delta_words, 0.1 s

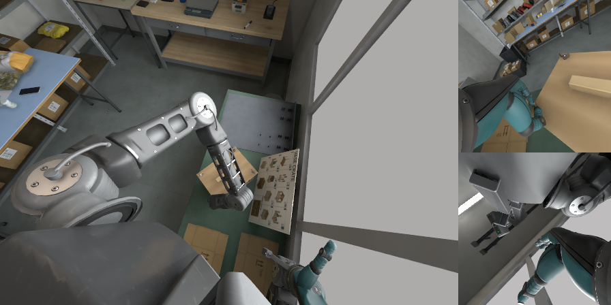R 181 307 -103, 33 -72 62, -31 -70 -65, 96, tips 15 -12 123, 21 106 124, 4 106 125, -13 107 122. L -52 808 54, 4 100 -1, 100 -4 8, 4, tips 25 -34 107, 18 -62 109, 7 -44 74, -10 -40 66. Base. Head 45 69. Camera 1013, 0 93 36, 100 0 0

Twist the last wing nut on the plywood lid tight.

R right 0t500500500i500500500m500500500r500500500 L down 1 near 3 tipaway 0 close 4t483499497i502507495m500500500r500500500 B500500500 E500500
